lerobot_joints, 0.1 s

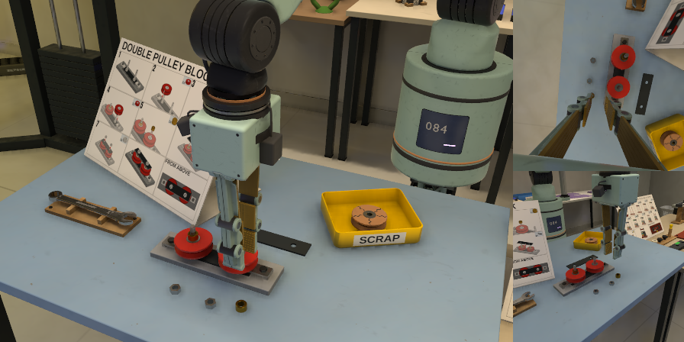R joints 13 53 72 0 55 -102, 957 -215 112, -1 0 -100, -100 1 1, 33. Torso joints 152. Camera 1529 75 635, -78 -36 -52, -42 91 0
{"j1.pos": 13.1, "j2.pos": 53.0, "j3.pos": 72.4, "j4.pos": -0.1, "j5.pos": 55.2, "j6.pos": -102.4, "grip.pos": 19, "t1.pos": 152.0}

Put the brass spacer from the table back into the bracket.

{"j1.pos": 12.3, "j2.pos": 55.4, "j3.pos": 70.7, "j4.pos": 0.1, "j5.pos": 53.9, "j6.pos": -101.8, "grip.pos": 19, "t1.pos": 152.0}
